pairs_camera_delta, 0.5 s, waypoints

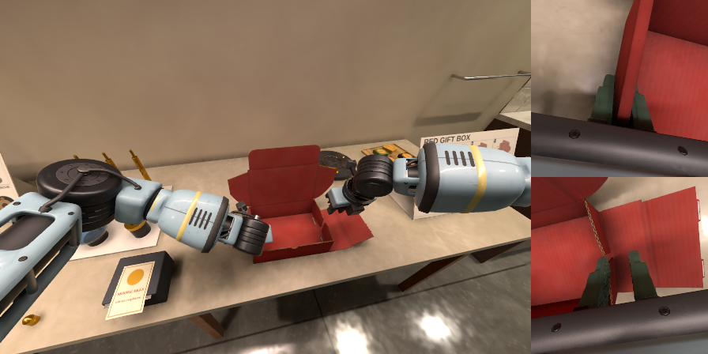R 222 104 561, -6 51 86, 99 -10 12, 24. L -44 201 594, -5 33 94, 99 -11 10, 13. Base. Head 0 42. Camera 567, 0 -74 -67

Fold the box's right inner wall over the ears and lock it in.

R: position x=+6 y=-5 z=-2 rotation rx=-6.0 ry=+0.6 rz=-0.6 | L: position x=-3 y=+12 z=+14 rotation rx=+2.4 ry=-0.7 rz=+0.8 grip=-1 | base forward=+0 left=+0 turn_left=+0.0
